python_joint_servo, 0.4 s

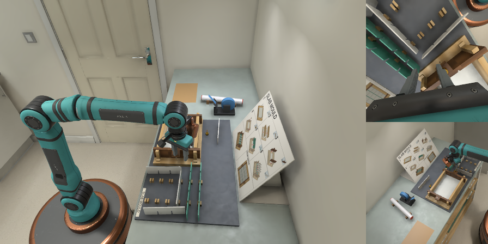R joints 17 3 92 0 85 -61, 661 -186 108, 0 1 -100, -69 73 0, 46. Camera 593 -861 845, 10 77 -63, 98 -19 -7
arm.servo_j([0.303, 0.050, 1.598, 0.007, 1.492, -1.060])
arm.gripper.move(0.046)

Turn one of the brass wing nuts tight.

arm.servo_j([0.261, 0.010, 1.643, -0.004, 1.485, -1.177])
